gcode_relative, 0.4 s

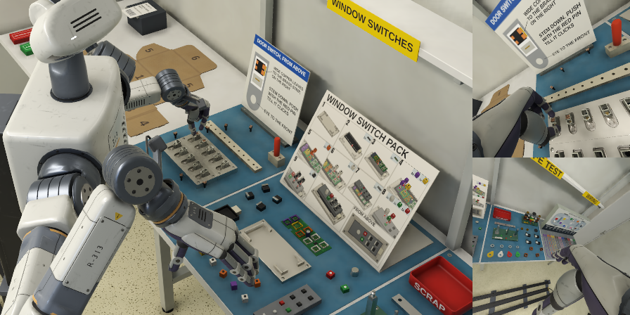R 349 -394 546, 0 0 -100, 100 0 0, 96, tips 15 -12 123, 21 106 124, 4 106 125, -13 107 122, -28 104 102. L 224 600 67, -5 -2 -100, -59 -81 4, 7, tips 15 -31 125, 15 -62 125, 7 -44 74, -10 -40 65, -22 -39 59. Base. Camera 423 -1174 1392, -4 78 -63, 100 5 0

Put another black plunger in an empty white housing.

T2 G91 G1 X-48.5 Y22.6 Z-0.8 A2.5 B-2.7 C38.3 S7.5
